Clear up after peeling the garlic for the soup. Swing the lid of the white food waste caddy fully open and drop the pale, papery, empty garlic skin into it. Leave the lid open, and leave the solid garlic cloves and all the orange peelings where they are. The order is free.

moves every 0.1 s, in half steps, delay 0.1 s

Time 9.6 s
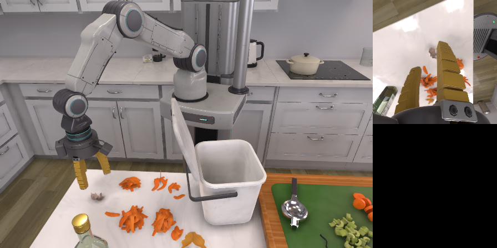C531 R426630393501600501514499599066e456526431

R503528497498498501500
hold
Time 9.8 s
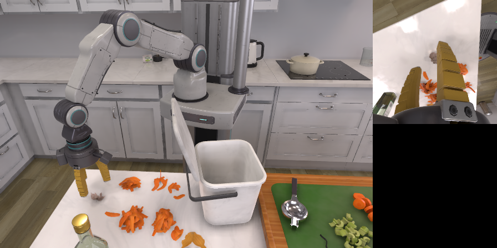C531 R426635393500600501514499599066e455528430

hold
R499498502500500500500
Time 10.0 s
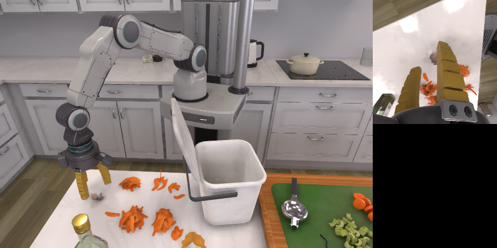C531 R426635393500600500513500599066e456528430

R500502500
R502512499500506500500
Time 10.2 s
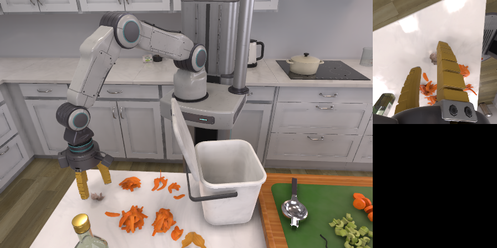C531 R426635393500600500513500599066e456528430

R505524497500512500500
R507532498500512500500
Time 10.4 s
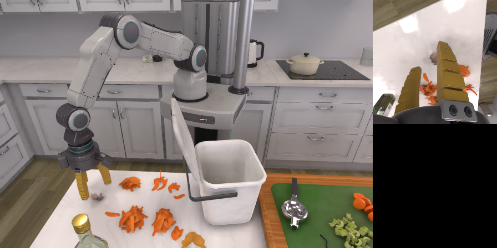C531 R427637393500600500516500599066e455530430

R505536497500510500500
R504534499500506500500
